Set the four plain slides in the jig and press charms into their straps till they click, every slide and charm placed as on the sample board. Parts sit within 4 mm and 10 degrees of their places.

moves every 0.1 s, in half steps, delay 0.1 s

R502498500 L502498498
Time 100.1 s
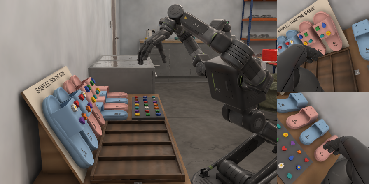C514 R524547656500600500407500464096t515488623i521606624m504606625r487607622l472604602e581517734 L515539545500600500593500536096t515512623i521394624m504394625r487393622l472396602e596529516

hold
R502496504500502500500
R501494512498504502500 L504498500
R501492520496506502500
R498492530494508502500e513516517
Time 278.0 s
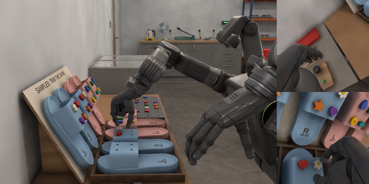C514 R487584473500600500412500548016t515525624i515568625m506543574r490540566l479539559e530531538 L541563374500600500600500502096t515512623i521394624m504394625r487393622l472396602e613567342

R504524500
R502530502
R504528502
R504526502
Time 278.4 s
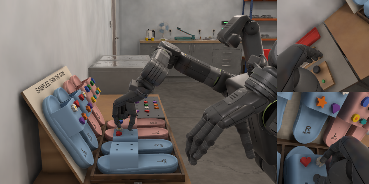C514 R488586472498600499413499549015t515525624i515567625m506543574r490540566l478539560e529531538 L541563374500600500600500502096t515512623i521394624m504394625r487393622l472396602e613567342

Ri499502501
hold
R504522500i499503502
R504508500
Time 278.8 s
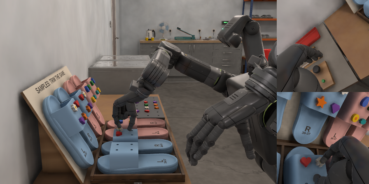C514 R488586472497600500413498549015t515525624i515566624m506543574r490540566l478539560e529531538 L541563374500600500600500502096t515512623i521394624m504394625r487393622l472396602e613567342

R504488502i500504502
R503456510
R502424522i500502500e519466517
R508434557i500499499e521468548
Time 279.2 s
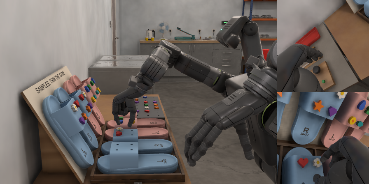C514 R488581473500600500412500548017t515525624i515570626m506543574r490540566l478539560e530530538 L540563373500600500600500502096t515512623i521394624m504394625r487393622l472396602e612568342

R511464593500498500500i500498499e520484584
R508486613e521498600
R506494615e525506600
R508496615e531510599
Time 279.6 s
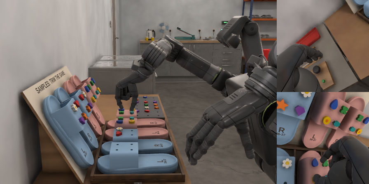C514 R489574492500600500412500547016t515525624i515568625m506544574r490540566l478539560e535526554 L541563374500600500600500502096t515512623i521394624m504394625r487393622l472396602e612568342

R510498613500498498500e537514597
R510498615e543518595
R508496613
R508498613
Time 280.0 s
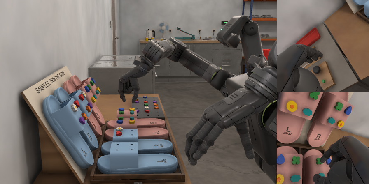C514 R490573516500600499412500547016t515525624i515568625m506544574r490540566l478539560e543529576 L541563374500600500600500502096t515512623i521394624m504394625r487393622l472396602e613567342

R508500615502498500500
R508500613e561532577
R508500613e563532569
R510498613e565538565
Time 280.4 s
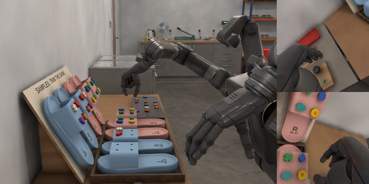C514 R491573540500600500411500546016t515525624i515568625m506544574r490540566l478539560e554536593 L541563374500600500600500502096t515512623i521394624m504394625r487393622l472396602e613567342

R510498613500498500500e568540559
R508498615e563540549
R508500613e561540543
R508500613e559538536
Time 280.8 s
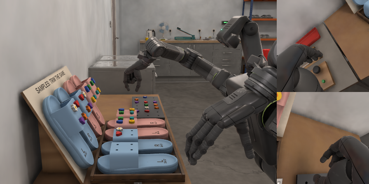C514 R493573564500600500411500545016t515525624i515568625m506544574r490540566l478539560e568544606 L541563374500600500600500502096t515512623i521394624m504394625r487393622l472396602e613568342

R508500613
R508502613500498500500
R510508613
R510514613
